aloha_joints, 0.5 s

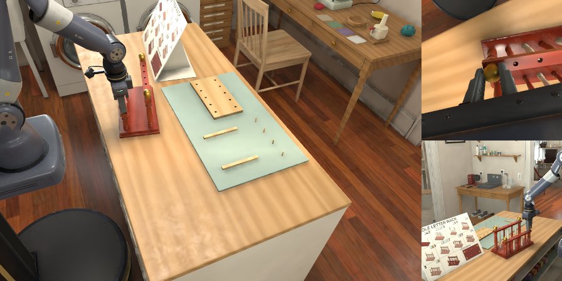R joints -12 25 109 -1 46 -163, 401 71 133, 0 -1 -100, 8 100 -1, 25. Torso joints 575. Base. Camera 288 -871 891, 31 63 -71, 91 -40 4
[-0.210, 0.440, 1.904, -0.016, 0.796, -2.838, 0.23, 0.575, 0.000, 0.000, 0.000]

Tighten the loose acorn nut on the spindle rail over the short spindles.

[-0.208, 0.444, 1.900, -0.009, 0.799, -2.073, 0.00, 0.575, 0.000, 0.000, 0.000]
